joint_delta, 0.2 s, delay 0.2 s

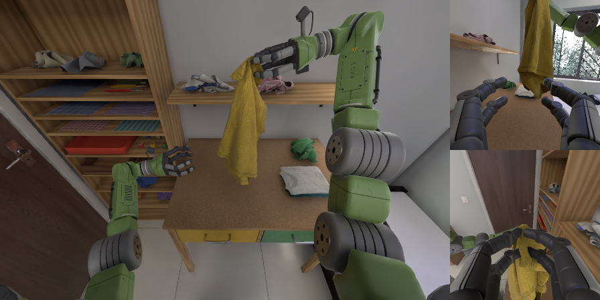R joints 14 70 50 12 141 -143 95, 613 -88 1430, 3 95 -30, 100 -3 0, 0, tips 19 -11 145, 18 5 143, -18 8 144, -18 -8 144. L joints 22 9 58 28 139 -123 49, 602 144 1090, 22 -97 10, -98 -22 0, 60, tips 19 38 146, 18 -38 147, -18 -38 146, -18 38 147. Torso joints 688. Base. Head 0 40. Camera 120 0 1545, 76 0 -65, 0 -100 0

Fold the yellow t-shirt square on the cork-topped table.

Rt500523487i500473483m500470481r500530481 L456561486479498489530507t500503500i500496500m500497500r500504499 B500500500 E500501
